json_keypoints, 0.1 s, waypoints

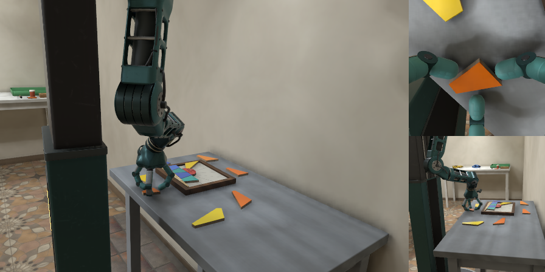R 122 163 804, 0 0 -100, 54 -84 0, 43, tips 0 -30 137, 26 15 136, -26 15 136. Base. Camera -176 -701 1230, 47 84 -25, 88 -48 4
{"arm": {"points": [121.7, 162.6, 923.7, 104.8, 189.2, 803.7, 138.8, 135.9, 803.8], "thumb": [0.0, -30.2, 136.6], "index": [25.8, 14.9, 136.0], "middle": [-25.8, 14.9, 136.1]}, "base": [0.0, 0.0, 0.000]}

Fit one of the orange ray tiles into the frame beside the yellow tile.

{"arm": {"points": [120.7, 161.6, 924.2, 109.2, 181.7, 804.3, 134.1, 143.2, 804.2], "thumb": [0.0, -18.9, 136.6], "index": [17.3, 9.9, 136.5], "middle": [-17.2, 9.8, 136.7]}}
